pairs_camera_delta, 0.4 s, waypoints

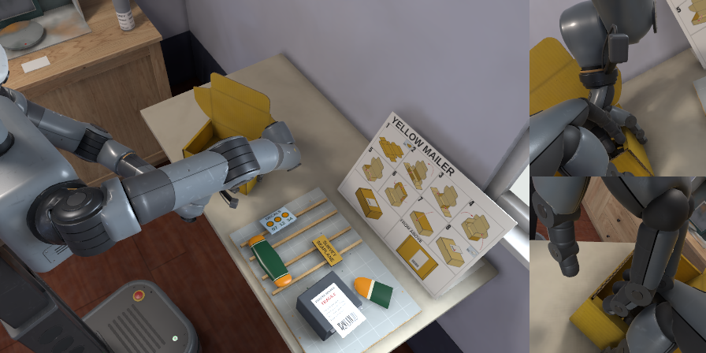R -43 -2 1416, 12 62 77, -90 -26 35, 29, tips 17 20 124, 25 65 123, 6 66 122, -14 62 117. L -70 13 1333, 15 37 92, -45 85 -27, 36, tips 16 -20 123, 26 -73 125, 6 -72 124, -15 -73 121. Base. Camera 2019, 0 -59 -81

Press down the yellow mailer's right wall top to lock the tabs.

R: position x=+3 y=-1 z=+1 rotation rx=+0.2 ry=+0.2 rz=+0.5 grip=+6 thumb thumb_x=-1 thumb_y=+1 thumb_z=+0 index index_x=+1 index_y=+8 index_z=+2 middle middle_x=+0 middle_y=+7 middle_z=+1 ring ring_x=-1 ring_y=+11 ring_z=+3 | L: position x=-33 y=-26 z=-15 rotation rx=-2.0 ry=+0.8 rz=+5.4 grip=-1 thumb thumb_x=+0 thumb_y=+0 thumb_z=+0 index index_x=+0 index_y=+0 index_z=-1 middle middle_x=+0 middle_y=-1 middle_z=+0 ring ring_x=+0 ring_y=+0 ring_z=+0 | base forward=+0 left=+0 turn_left=+0.0
